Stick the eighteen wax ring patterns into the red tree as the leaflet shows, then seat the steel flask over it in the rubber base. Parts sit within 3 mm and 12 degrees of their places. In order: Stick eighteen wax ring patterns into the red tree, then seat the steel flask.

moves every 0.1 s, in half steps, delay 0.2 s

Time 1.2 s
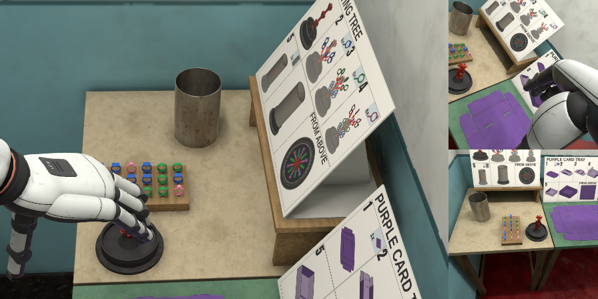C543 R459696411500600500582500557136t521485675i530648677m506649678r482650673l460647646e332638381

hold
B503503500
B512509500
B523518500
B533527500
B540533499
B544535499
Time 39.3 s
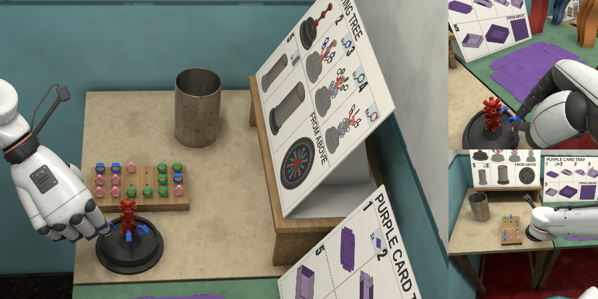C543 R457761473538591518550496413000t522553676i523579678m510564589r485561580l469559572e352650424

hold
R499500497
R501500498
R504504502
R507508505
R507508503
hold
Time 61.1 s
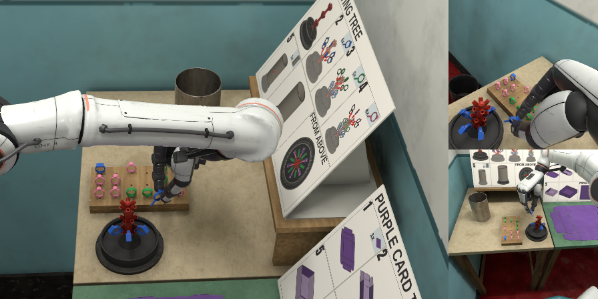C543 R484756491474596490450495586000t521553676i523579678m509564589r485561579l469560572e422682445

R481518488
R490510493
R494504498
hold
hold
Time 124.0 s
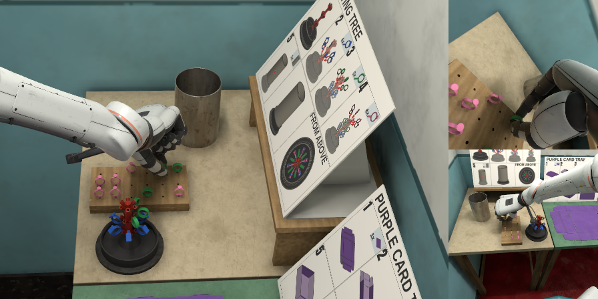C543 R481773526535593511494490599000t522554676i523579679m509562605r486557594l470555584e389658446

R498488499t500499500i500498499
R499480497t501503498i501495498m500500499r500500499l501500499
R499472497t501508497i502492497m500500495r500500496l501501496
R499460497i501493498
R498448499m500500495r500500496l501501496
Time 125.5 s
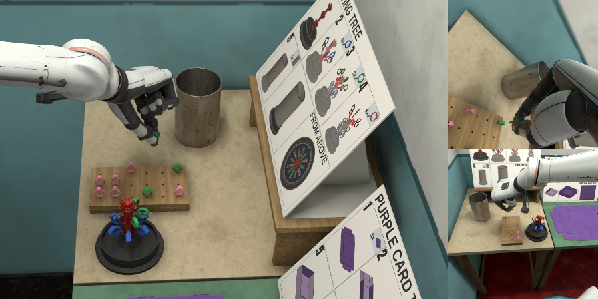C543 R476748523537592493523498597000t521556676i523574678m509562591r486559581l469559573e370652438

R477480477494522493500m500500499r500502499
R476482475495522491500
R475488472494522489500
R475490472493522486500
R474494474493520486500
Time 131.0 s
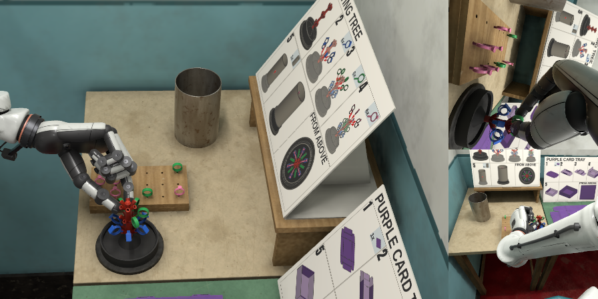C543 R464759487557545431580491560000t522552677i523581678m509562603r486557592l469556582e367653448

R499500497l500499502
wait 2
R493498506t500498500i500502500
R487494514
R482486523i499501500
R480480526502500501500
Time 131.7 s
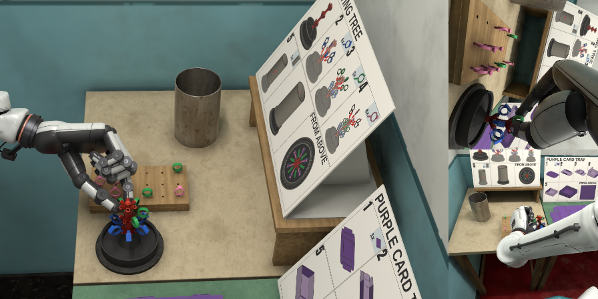C543 R463759488557545431580491560000t521552677i523581678m509562605r486557594l469555585e367653449

R485476524507502505500
R491474520513502510500
R497474516517502516500
R503474514522502520500
R505476513525500524500
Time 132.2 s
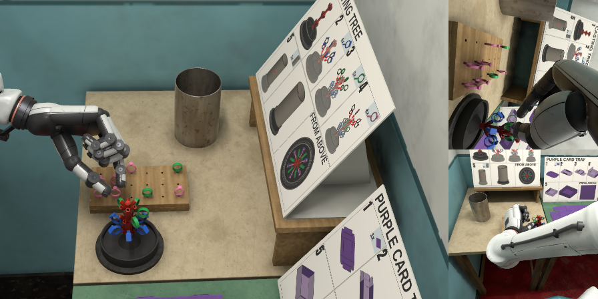C543 R459754495555550433580491559001t521550677i522582678m509562606r486557594l469555585e365652446

R509476510526500526500
R511476509527498529500
R514480508527494529500
R515484506525490528500
R517486505525488528500
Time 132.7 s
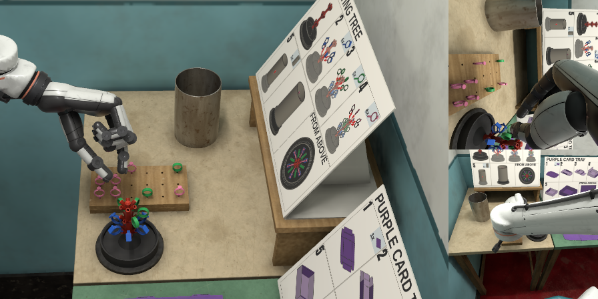C543 R460750499540574446582498557001t521550677i522582678m509562606r486557594l469555585e360650435

R517488505521484526500
R517492505518482523500
R516496503517480520500
R516500503516478520500
R517504505514476517500
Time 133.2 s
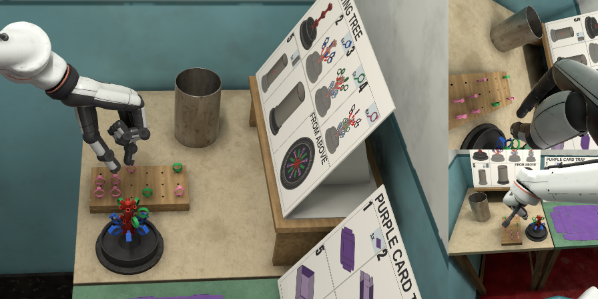C543 R464748503524591466573506568001t521550677i522582678m509562606r486557594l469555585e358650430

R517508507512476512500
R514512504508474508500
R511514505507470503500
R509516504506466501500
R509518504504466495500
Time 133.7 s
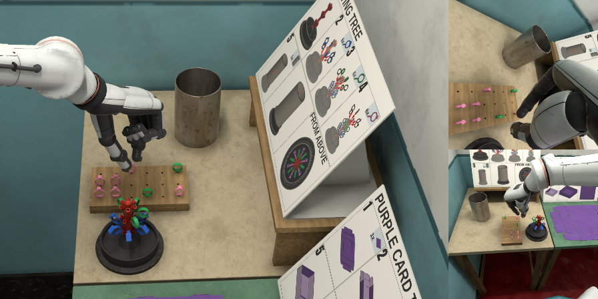C543 R468749506518597481555506583001t521550677i522582678m509562606r486557594l469555585e362650432

R507518503504466491500
R506522502505466489500
R504524502505466487500
R502526501506468485500
R503526499508472486500
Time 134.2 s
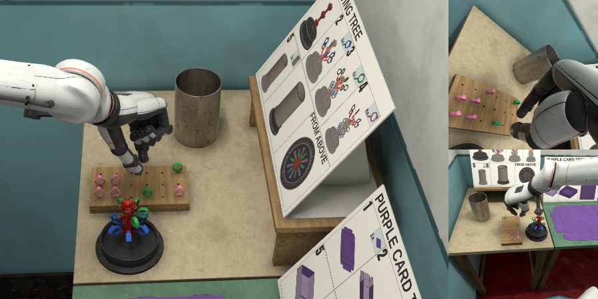C543 R472753508529595492526500597001t521550677i522582678m509562606r486557594l469555585e366651434

R501528498508474486500
R502528496508476486500
R502526496509480489500
R502524496507488494500
R501522498
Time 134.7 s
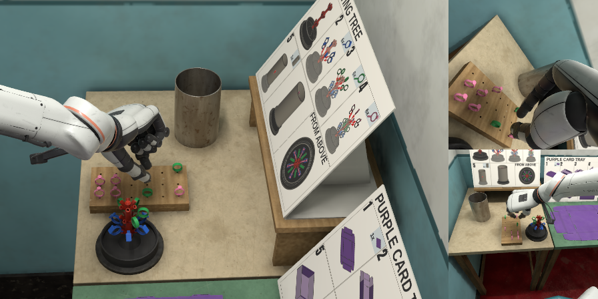C543 R474760509542590507499492600001t521550677i522582678m509562606r486557594l469555585e370651434

R498514499
hold
hold
hold
R500514496
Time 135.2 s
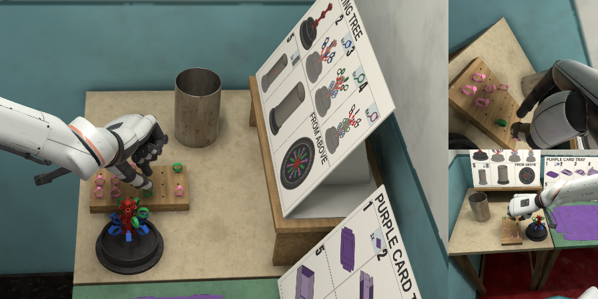C543 R474764509544589512493489599001t521550677i522582678m509562606r486557594l469555585e373652435

R499528493
R499532493
R499526497
R498522499
R498516499
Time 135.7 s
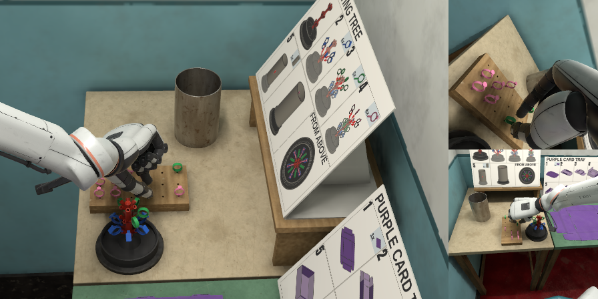C543 R474770508544589512494490599001t521550677i522582678m509562606r486557594l469555585e376653436

R499506497
hold
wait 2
Rt500506500i501495500
hold
Rt500506500i501495500
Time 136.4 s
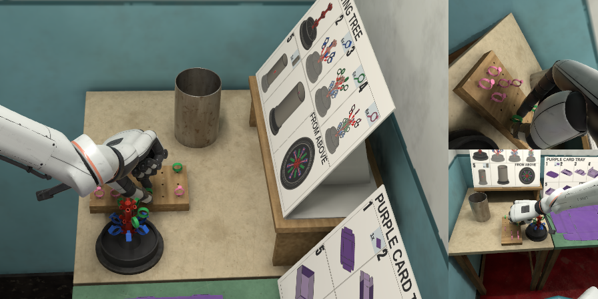C543 R474773508544589512493490599001t521550677i522582678m509562606r486557594l469555585e378653437

Ri500499500
R500496500t500504498i500496498m500500499r500500499l501500499
R500490500t501506497i501493497m500499495r500500496l501501496
R498482499t500507498i501493498
R499472497m500500495r500500496l501501496
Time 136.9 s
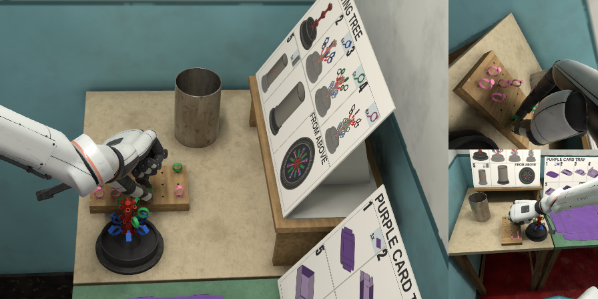C543 R474773508544589512493490599000t521556677i523578678m509562605r486557594l470555585e378653437

R501460498m500500495r500500496l501501496
R500450500i501494498r500500496
R499446497501508503500m500500496r499501496l500501497
R499450493501522509500t501503499i501496499m500500496r499501496l500501497
R498454488503532512500i500497499m500501497r499502498l500501498
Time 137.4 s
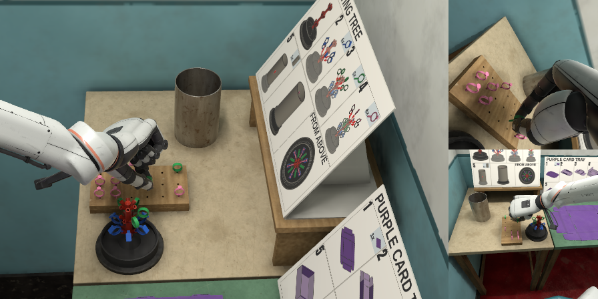C543 R474764508544589512493489599000t521558676i523576678m509562597r487557587l470557578e373652435

R497456486508534512500m500501500l501500500
R495460481508536512500t500505499i500496499l500500501
R495462476508536512500t500506498i501495498m500500499r500501499l501500500
R496464474508534512500i501494498m500500498r500501498l500500499
R495468472508534512500t501507498i501493498m500500497r500501497l500501498
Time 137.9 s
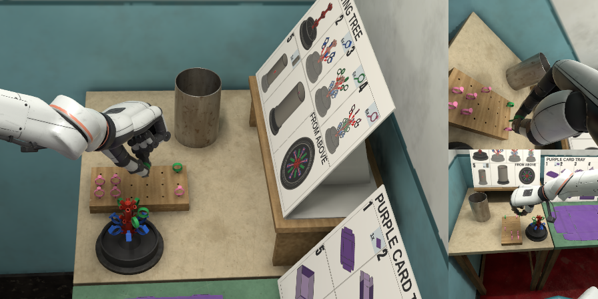C543 R473752505537593505522485596000t522557677i523576678m509563594r486559584l470558576e362650431

R494472469510534513500m500501497l500501498
R495474465511536511500m500501497r500501497l500501498
R494476463509536510500r500502498
R493478465509534510500
R494482463508534512500
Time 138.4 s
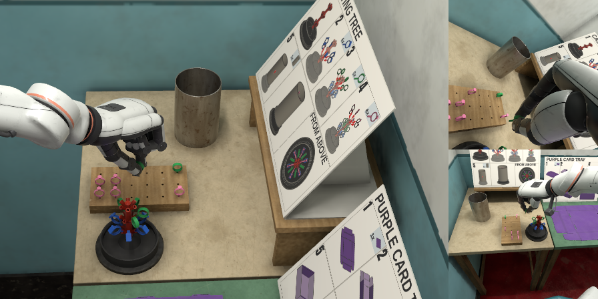C543 R471744497527596504555481582000t521558677i523575678m509564590r486560581l469559573e352650426

R493486460508534512500
R493488460509534510500
R493492460507536509500
R493494460507536509500
R493496460509534508500
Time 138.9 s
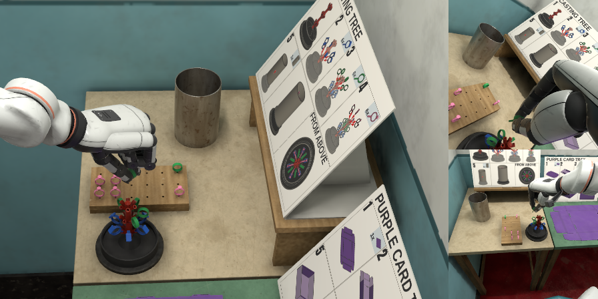C543 R469740487518598507580481558000t521558677i523575678m509564590r486561580l469560573e343651423

R493500460509536508500
R493504460508536508500
R494506463508534508500
R493510465509536510500
R493512466509536510500
